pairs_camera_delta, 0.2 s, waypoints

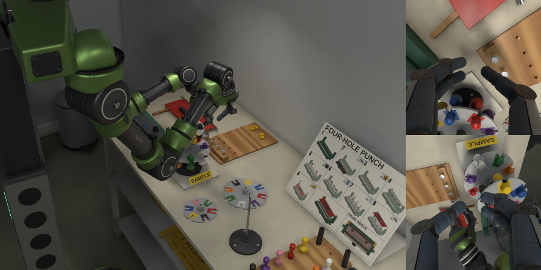R 43 -61 1773, -30 65 70, -85 14 -50, 22, tips 0 -20 146, 12 19 147, -12 19 147. L -19 -44 2004, -9 79 61, 98 17 -7, 21, tips 0 20 145, 12 -19 146, -12 -19 146. Base. Camera 2038, 2 -81 -58

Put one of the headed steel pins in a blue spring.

R: position x=+37 y=+54 z=+25 rotation rx=+1.4 ry=-4.8 rz=-6.1 grip=-1 thumb thumb_x=+0 thumb_y=+0 thumb_z=+0 index index_x=+0 index_y=+0 index_z=+0 middle middle_x=+0 middle_y=+0 middle_z=+0 | L: position x=+53 y=+23 z=-24 rotation rx=-1.4 ry=+1.2 rz=-3.5 grip=-1 thumb thumb_x=+0 thumb_y=-1 thumb_z=+0 index index_x=+0 index_y=+0 index_z=+0 middle middle_x=+0 middle_y=+0 middle_z=+0 | base forward=+0 left=+0 turn_left=+0.0
